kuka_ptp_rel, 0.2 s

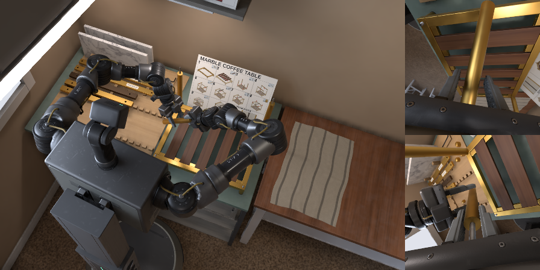R joints 100 32 -122 112 -22 -3 -1, 517 -65 301, 16 62 -77, -17 -75 -63, 25. L joints 78 13 -94 79 -62 6 51, 534 2 216, -10 -41 -91, 97 -24 0, 45. Torso joints 869. Base. Camera -343 -457 1849, 46 17 -87, 44 -90 5

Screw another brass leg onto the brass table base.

R: GRIP(0.0)
L: PTP_REL {A1 0.12, A2 0.10, A3 0.06, A4 0.08, A5 -0.11, A6 0.10, A7 0.03}
